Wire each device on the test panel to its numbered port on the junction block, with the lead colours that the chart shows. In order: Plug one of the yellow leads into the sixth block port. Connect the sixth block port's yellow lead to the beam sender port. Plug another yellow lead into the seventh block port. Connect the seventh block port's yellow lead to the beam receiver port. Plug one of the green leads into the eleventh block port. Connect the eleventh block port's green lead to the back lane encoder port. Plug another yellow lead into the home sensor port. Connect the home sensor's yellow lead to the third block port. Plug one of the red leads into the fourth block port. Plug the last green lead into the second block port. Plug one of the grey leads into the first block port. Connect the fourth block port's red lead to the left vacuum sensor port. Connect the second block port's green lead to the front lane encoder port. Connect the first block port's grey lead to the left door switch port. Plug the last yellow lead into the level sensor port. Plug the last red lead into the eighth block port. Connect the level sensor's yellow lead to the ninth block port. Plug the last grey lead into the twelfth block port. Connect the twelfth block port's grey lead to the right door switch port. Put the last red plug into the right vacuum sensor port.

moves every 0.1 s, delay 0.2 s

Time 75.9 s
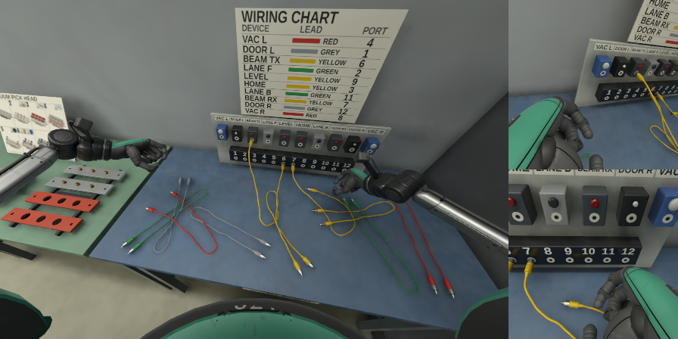C546 R569618341446583514538509592011t517528607i517566608m506543574r490540566l478539560e624560236 L426594347573565480477495403011t517472606i517434608m506457574r490460566l478461560e380563250 E500545

R506524496505480500500
R502528497504485500500
R497532497502491501500
R494531498501496501500
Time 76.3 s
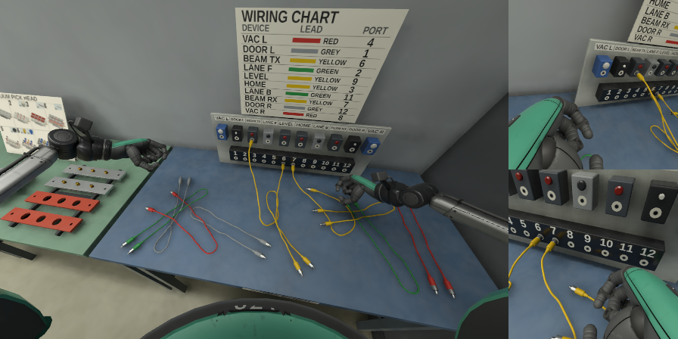C546 R572627338445583503508502600011t517528607i517566608m506543574r490540566l478539560e624559238 L426594347573565480477495403011t517472606i517434608m506457574r490460566l478461560e380562250 E500545

R496519500501499500500
R498507500
hold
hold
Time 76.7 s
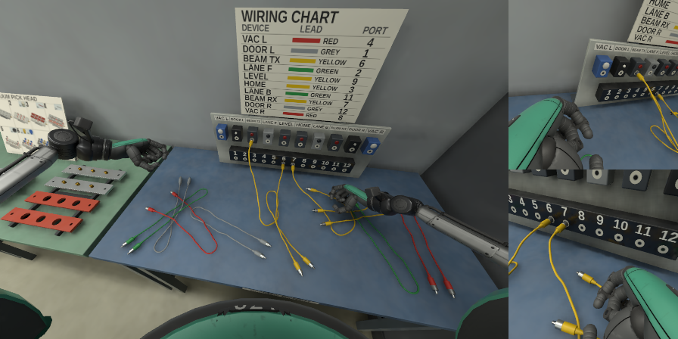C546 R570636338444583501502500600011t517528607i517566608m506543574r490540566l478539560e621567238 L426594347573565480477495403011t517472606i517434608m506457574r490460566l478461560e380562250 E500545

R490506499
R480514499
R475518499500501500500
R477517499
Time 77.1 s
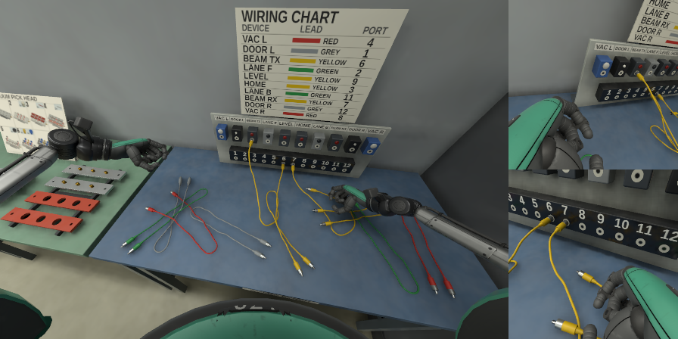C546 R567639337444583501502500600011t517528607i517566608m506543574r490540566l478539560e619569238 L426594347573565480477495403011t517472606i517434608m506457574r490460566l478461560e380562250 E500545

R483515499
R490515499
R496514500500501500500
R499513500
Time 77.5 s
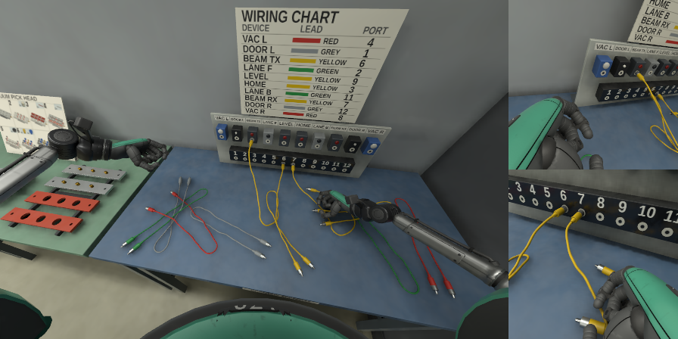C546 R559645337444583502503500600011t517528607i517566608m506543574r490540566l478539560e615576239 L426594347573565480477495403011t517472606i517434608m506457574r490460566l478461560e380562250 E500545

hold
R501507497m500500502
Ri501495500
hold
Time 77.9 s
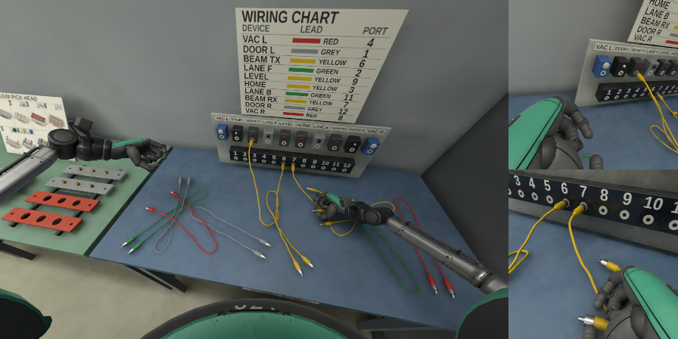C546 R559648338444583503504499600012t518528607i517565608m506544572r490540566l478539560e614577240 L426594347573565480477495403011t517472606i517434608m506457574r490460566l478461560e380563250 E500545

hold
Ri500495500
Ri500495500
Ri500495500
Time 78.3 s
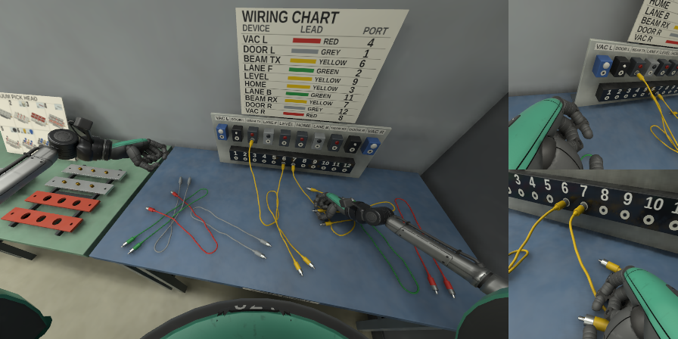C546 R559648338444583503504499600009t518528607i518561608m506544572r490540566l478539560e614577240 L426594347573565480477495403011t517472606i517434608m506457574r490460566l478461560e380563250 E500545

Ri501495500
Ri501495500
Ri501494499
Ri501494499
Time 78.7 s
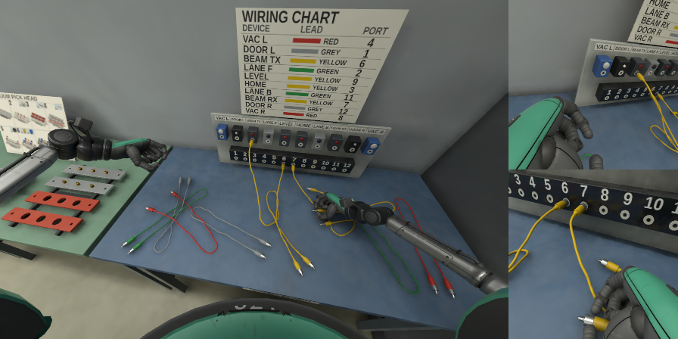C546 R559648338444583503504499600007t518528607i519556609m506544572r490540566l478539560e614577240 L426594347573565480477495403011t517472606i517434608m506457574r490460566l478461560e380563250 E500545

Rt500501500i500499499
Rt500509497i501493495m500500501r500500499l501501499
Rt501516493i502487490m500500498r500500497l501500497
Rt502520490i504482487m500500497l501500497
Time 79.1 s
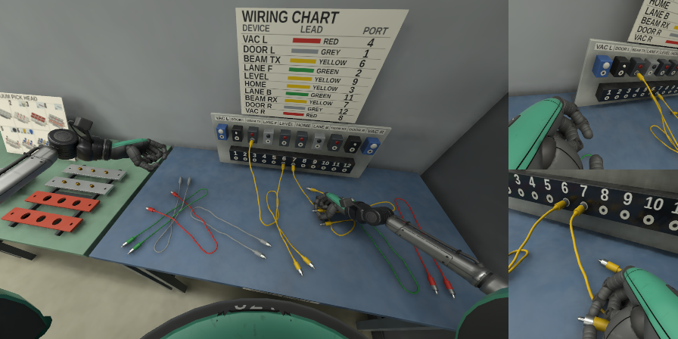C546 R559648338444583503504499600005t518528607i519553609m506544572r490540566l478539560e614577240 L426594347573565480477495403011t517472606i517434608m506457574r490460566l478461560e380562250 E500545

Rt501519489m500500497r500500497l501500497
Rt501519489i504480486m500500497r500500497l501501497
Rm500500497r500500497
Ri505479485m500500497r500500497l500500498
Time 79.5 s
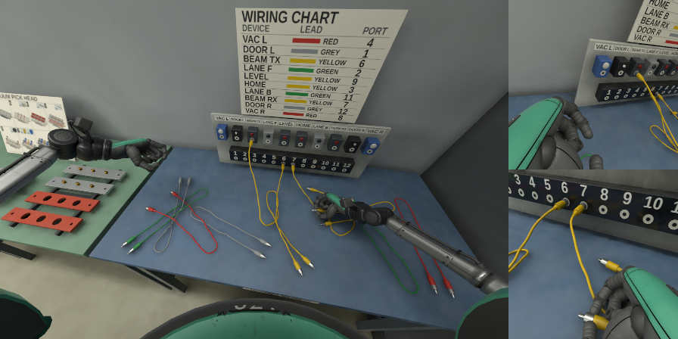C546 R559648338444583503504499600002t519532607i519554609m506545569r490540562l479539556e614577240 L426594347573565480477495403011t517472606i517434608m506457574r490460566l478461560e380563251 E500545

R501504498m500500497r500501497l500500498
R501500498
R501493499t501519488i505479484m500500497r500501498l500501498
R501485499
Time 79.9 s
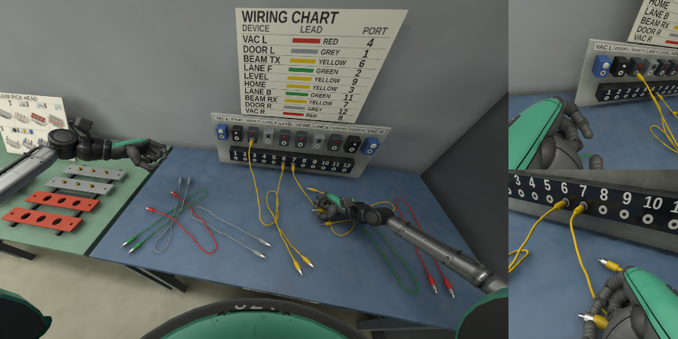C546 R559648338444583503504499600002t519532607i519554610m506545565r490540559l479540553e614577239 L426594347573565480477495403011t517472606i517434608m506457574r490460566l478461560e380563250 E500545

R500477499t501517489i505480485r500501498
R500471500t500513492i503484489m500501499l500501499
R500475500t500509495i503487492r499501499
R500487500r499501499l500501499
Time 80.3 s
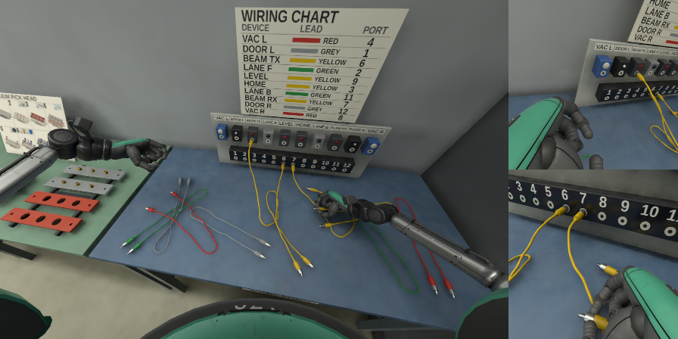C546 R559641337444583502504500600002t519533608i518555610m506545563r490541556l479541551e617573238 L426594347573565480477495403011t517472606i517434608m506457574r490460566l478461560e380562250 E500545

Rr499502499
hold
Rr500501500
hold
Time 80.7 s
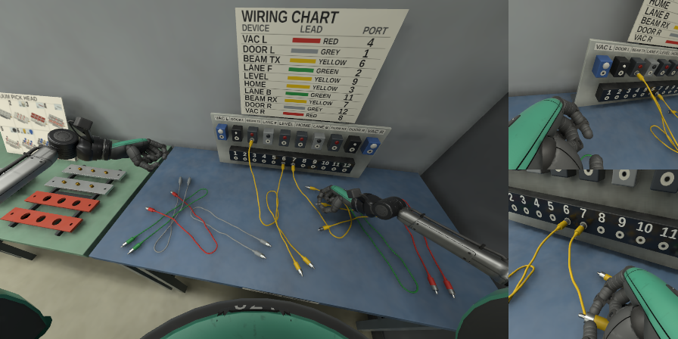C546 R559636337444583502504500600003t518533608i518555610m506546562r490543555l478542550e618571238 L426594347573565480477495403011t517472606i517434608m506457574r490460566l478461560e380562250 E500545

hold
hold
hold
hold
hold
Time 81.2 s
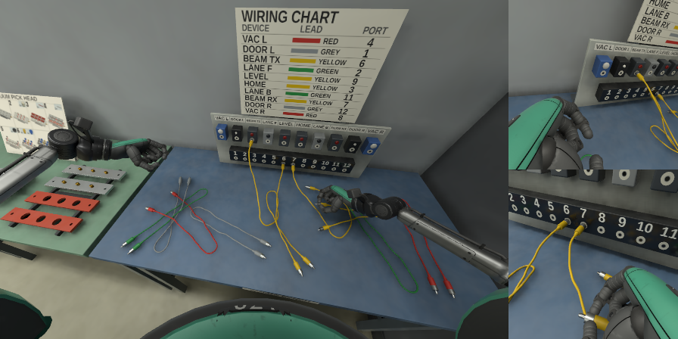C546 R559636337444583502504500600003t518533608i518555610m506546562r490543555l478542550e618571238 L426594347573565480477495403011t517472606i517434608m506457574r490460566l478461560e380562250 E500545

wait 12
R494485497500497497500
R486472493500493495500
R476476487500492494500t500510494i503486491
R468491482500491494500t500512493i503484490
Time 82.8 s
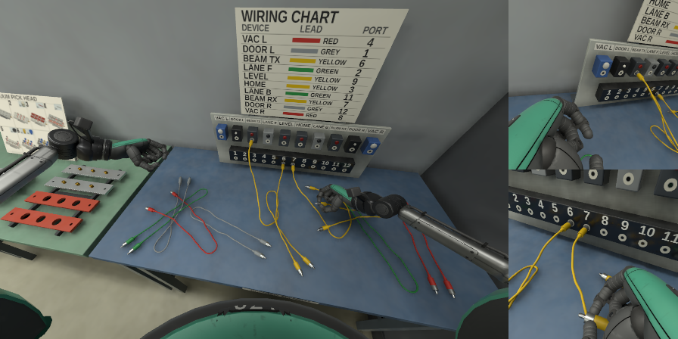C546 R556631335447585500499500600003t518533608i518555610m506546562r490543555l478542550e620568238 L426594347573565480477495403011t517472606i517434608m506457574r490460566l478461560e380562250 E500545

R463506479500491494500t500511493i503485490
R463515479500492495500t500509494i503487491
R472525483500493496500
R484531490501494496500
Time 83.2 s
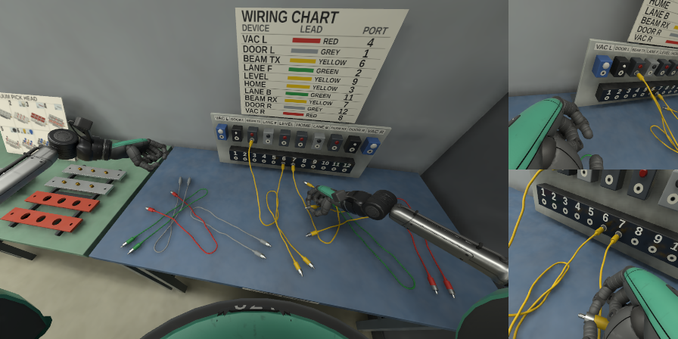C546 R542632327454589494487500599003t518533608i519555610m506546562r490543555l478542550e617573238 L426594347573565480477495403011t517472606i517434608m506457574r490460566l478461560e380562250 E500545

R493528496
R498522499
R500519500
R501518500t500507496i502490494
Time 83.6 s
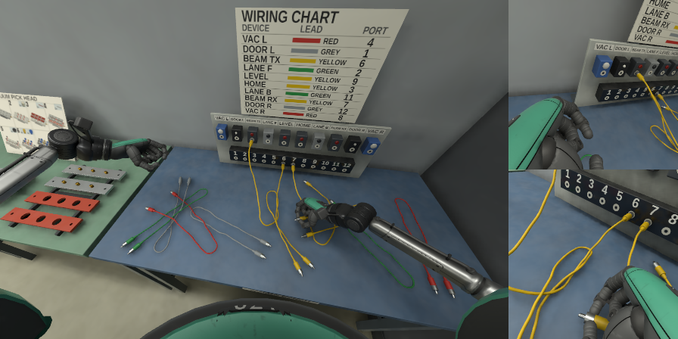C546 R538643324458590492482500598003t518533608i518555610m506546562r490543555l478542550e613579238 L426594347573565480477495403011t517472606i517434608m506457574r490460566l478461560e380562250 E500545

R500512500t500502499i501496498
R500505500t500499500i500501500
R501503499t500498500
Rt500498500i500502500
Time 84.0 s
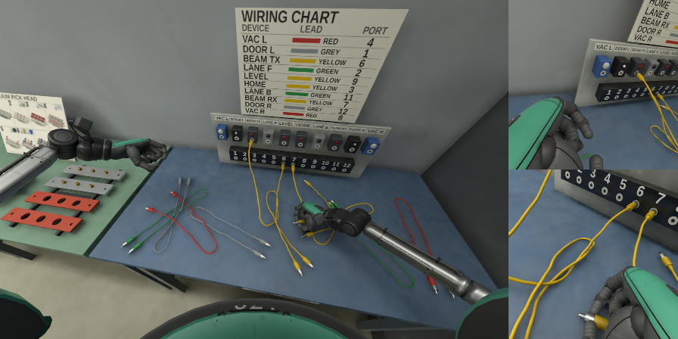C546 R538648325458590493482499598004t518532608i518556610m506546562r490543555l478542550e611581238 L426594347573565480477495403011t517472606i517434608m506457574r490460566l478461560e380562250 E500545

Rt500497500i500502500
R500500500t500494501i499507499m500499502r500499501l500499501
R501493500t499491501i498512499m500498506r500499502l501497503
R504485501499500501500t498496499i498512498m500498507r500498506l500499504
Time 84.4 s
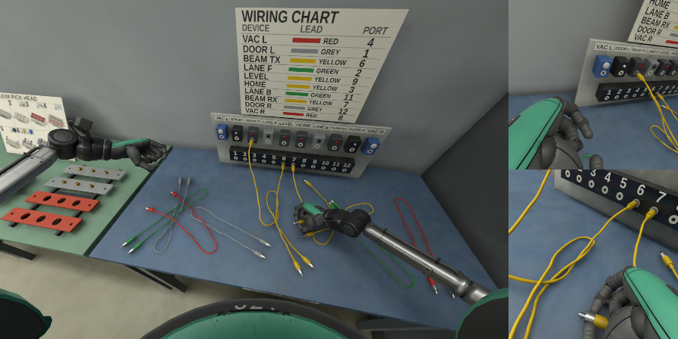C546 R538648324458590493482500598009t519528608i518558609m506545562r490543556l478542551e611581238 L426594347573565480477495403011t517472606i517434608m506457574r490460566l478461560e380562250 E500545

R513481501499499505500t499500498i500504499m500499507r500499504l501498504
R521481502499499508500t500504499i500499500m500500506r500499507l501499505
R527481503498500510500t500505499i500497500r500499505
R526482503498500510500i500498500r500499503l500501503
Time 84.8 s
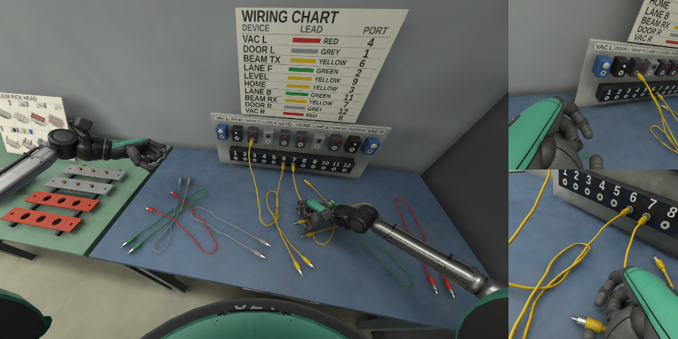C546 R543642325453588491481500598016t517525607i517568608m506543572r490541562l479539556e616574239 L426594347573565480477495403011t517472606i517434608m506457574r490460566l478461560e380562250 E500545

R517488502499500506500m500500501r500500502l500500502
R506495501m500500501r500500501
hold
hold
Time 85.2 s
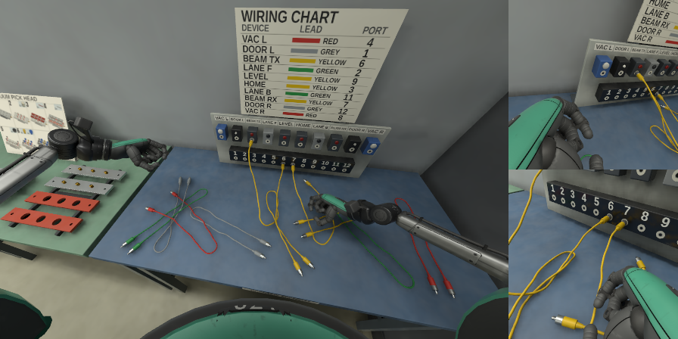C546 R550637326445583490481500598011t517529606i517566608m506543574r490540566l479539559e620566239 L426594347573565480477495403011t517472606i517434608m506457574r490460566l478461560e380562250 E500545

R502484503500510500500e504492494
R504469508500520500500e505491487
R506464513500525500500e500501484
R507470517500526500500
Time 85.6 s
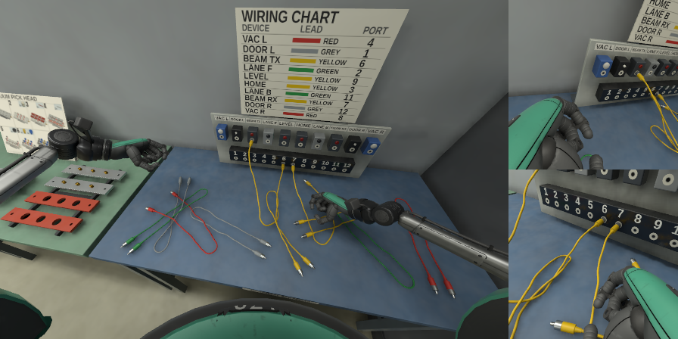C546 R550631327444583497494500600011t517529606i517566608m506543574r490540566l479539559e622564236 L426594347573565480477495403011t517472606i517434608m506457574r490460566l478461560e380563250 E500545

R510476523500526500500
R512482529500526500500
R514487534500526500500
R515492537500526499500
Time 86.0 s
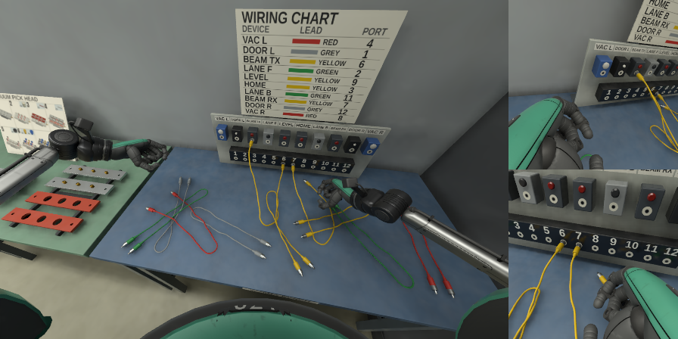C546 R554620337446583517530500595011t517529606i517566608m506543574r490540566l479539559e617574233 L426595347573565480477495403011t517472606i517434608m506457574r490460566l478461560e380563250 E500545

R515495538500526499500
R514499538500526499500
R512508533500526499500
R509518527500525499500
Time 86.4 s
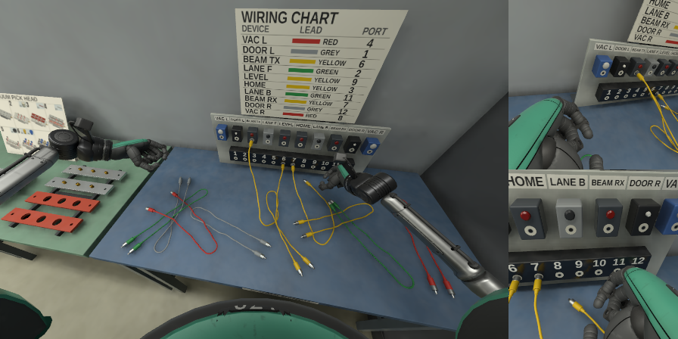C546 R561617354456583535563500578011t517529606i517566608m506543574r490540566l479539559e604588241 L426595347573565480477495403011t517472606i517434608m506457574r490460566l478461560e380563250 E500545

R504529518500520499500
R500535512500515499500e473515510
R497538507500508500500e481510506
R496533506500503500500e487507504
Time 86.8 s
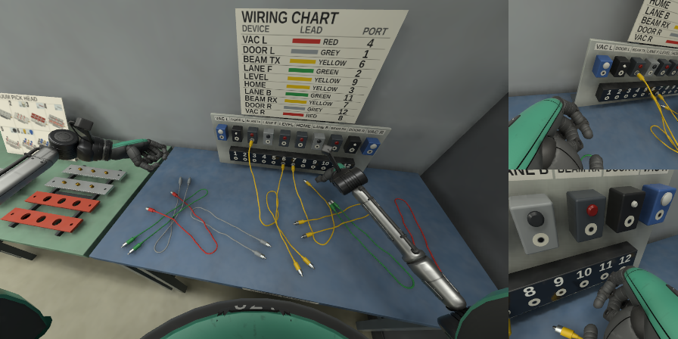C546 R564628363468583546582500557011t517529606i517566608m506543574r490540566l479539559e591596247 L426595347573565480477495403011t517472606i517434608m506457574r490460566l478461560e380563250 E500545

R497521503
hold
R499501499
hold
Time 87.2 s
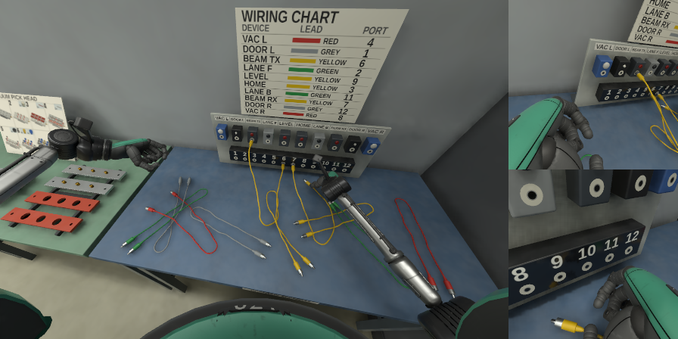C546 R563637365469583547584500554011t517529606i517566608m506543574r490540566l479539559e587598248 L426594347573565480477495403011t517472606i517434608m506457574r490460566l478461560e380562250 E500545

hold
hold
R495507508500499500500
R490514516
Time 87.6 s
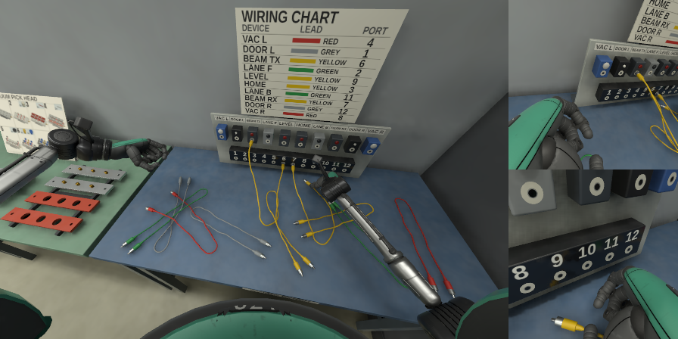C546 R563637364469583547584500554011t517529606i517566608m506543574r490540566l479539559e587598248 L426594347573565480477495403011t517472606i517434608m506457574r490460566l478461560e380562250 E500545

R487517519500498500500
R488516518
R492515512
R496513506
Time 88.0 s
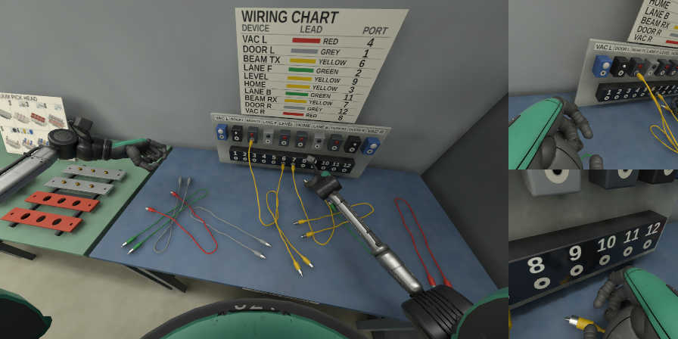C546 R558643371468583546583500556011t517529606i517566608m506543574r490540566l479539559e581599254 L426594347573565480477495403011t517472606i517434608m506457574r490460566l478461560e380562250 E500545

R499512501
R500511500
R500508499
hold
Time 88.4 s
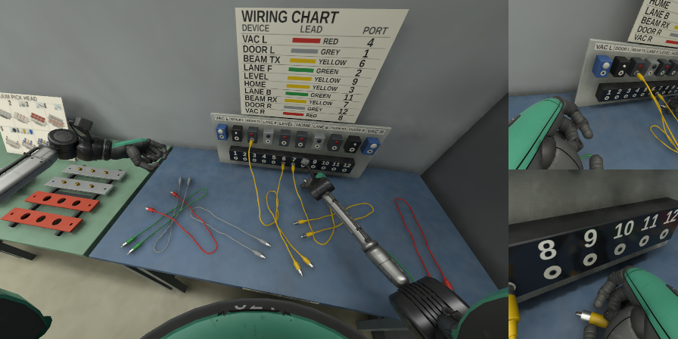C546 R558648373468583546583500556011t517529606i517566608m506543573r490540566l479539559e579599256 L426594347573565480477495403011t517472606i517434608m506457574r490460566l478461560e380562250 E500545

Rm500500502
Rt500502500i500497500
Rt500504500i500495500
R499503500500499500500
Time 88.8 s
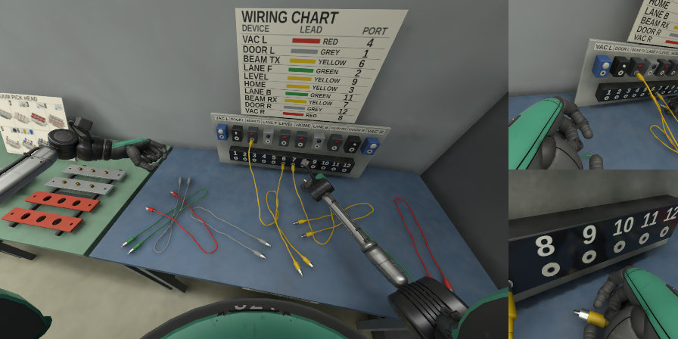C546 R558648373468583546583500556010t517529606i517565608m506543573r490540566l479539559e578599256 L426594347573565480477495403011t517472606i517434608m506457574r490460566l478461560e380563250 E500545

Rt500503500i500495500
Rt500498500i501495500
Ri501495500
Ri501495500
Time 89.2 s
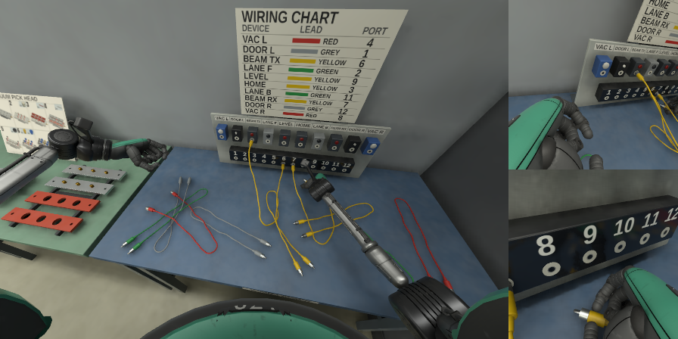C546 R558648373468583546582500557005t517531606i518559608m506543573r490540566l479539559e579599256 L426594347573565480477495403011t517472606i517434608m506457574r490460566l478461560e380563251 E500545

R499500500t500502499i500497498
R499495500t501511496i501491494m500500499r500500498l500501498
R500487500t502518492i503486490m500500497r500500497l501500497
R500478500t502518491i504484490r500500497l501501497e507496501
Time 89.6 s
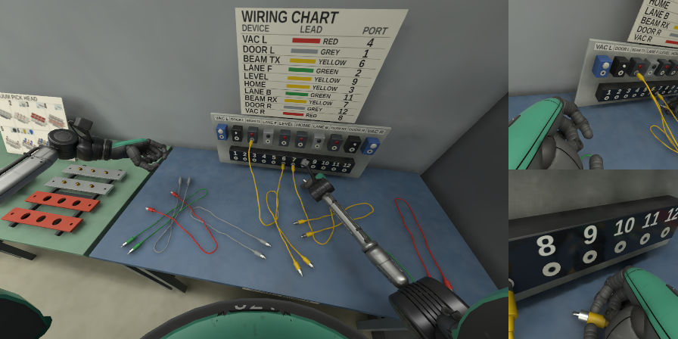C546 R557648373468583546582500557003t518531606i519556607m506543573r490540566l478539559e579599256 L426594347573565480477495403011t517472606i517434608m506457574r490460566l478461560e380563250 E500545

R500473500t502518491i504483490m500500497r500500497l501501497e508495502
R501472500i504483489m500500497r500500497e507496502
R500482500t502517490m500500497r500500497l500500498e504498501
R500493500m500500497r500500497l500500498
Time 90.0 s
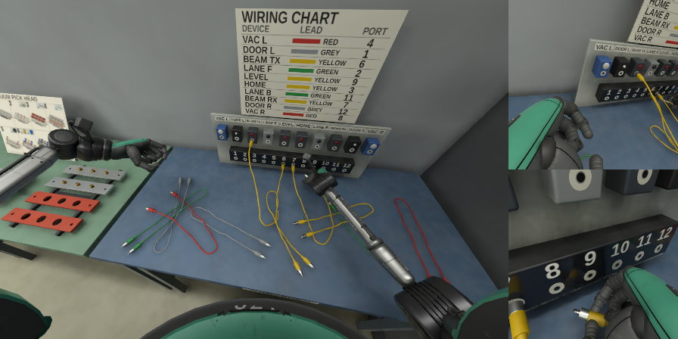C546 R557638373468583546582500557001t517534606i519556608m507543569r490540561l479540555e582598256 L426594347573565480477495403011t517472606i517434608m506457574r490460566l478461560e380563250 E500545

hold
Rm500500497r500501497l500501498
hold
hold
